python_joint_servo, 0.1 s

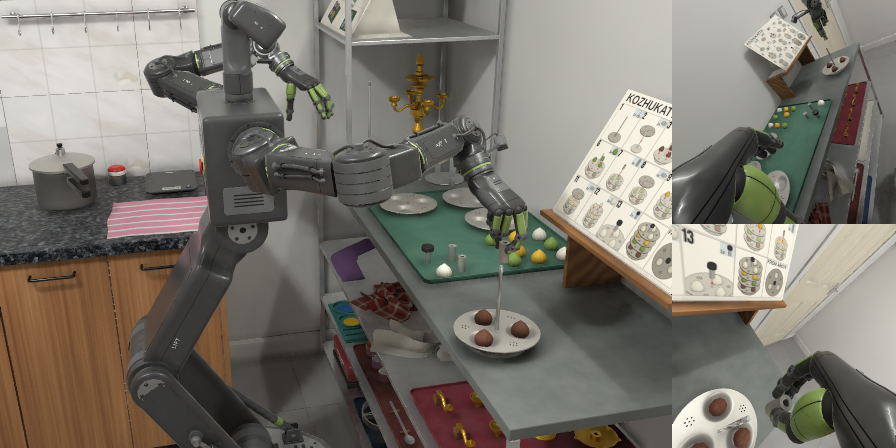R joints 114 67 -109 109 61 -99 100, 469 -425 230, 1 -5 -100, 46 -89 5, 11, tips 15 34 124, 24 58 125, 7 62 125, -10 42 56, -22 42 51. L joints 78 129 -55 134 140 -64 -36, 231 344 313, 12 -11 -99, -72 67 -16, 96, tips 15 12 123, 21 -106 124, 4 -106 125, -13 -107 122, -28 -104 102. Torso joints 457. Base. Camera -121 -1633 800, 20 91 -37, 98 -22 -1
right.servo_j([1.983, 1.176, -1.894, 1.909, 1.057, -1.736, 1.738])
right.gripper.move(0.011)
right.move_thumb(0.015, 0.034, 0.124)
right.move_index(0.024, 0.058, 0.125)
right.move_middle(0.007, 0.062, 0.125)
right.move_ring(-0.010, 0.042, 0.056)
right.move_little(-0.022, 0.042, 0.051)
left.servo_j([1.366, 2.249, -0.955, 2.331, 2.440, -1.126, -0.628])
left.gripper.move(0.096)
left.move_thumb(0.015, 0.012, 0.123)
left.move_index(0.021, -0.106, 0.124)
left.move_middle(0.004, -0.106, 0.125)
left.move_ring(-0.013, -0.107, 0.122)
left.move_little(-0.028, -0.104, 0.102)
torso.move(0.457)
base.move(0.000, 0.000, 0.000)

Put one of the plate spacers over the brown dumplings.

right.servo_j([1.970, 1.156, -1.893, 1.908, 1.058, -1.736, 1.762])
right.gripper.move(0.000)
right.move_thumb(0.016, 0.046, 0.120)
right.move_index(0.023, 0.054, 0.123)
right.move_middle(0.006, 0.056, 0.122)
right.move_ring(-0.011, 0.042, 0.056)
right.move_little(-0.021, 0.041, 0.052)
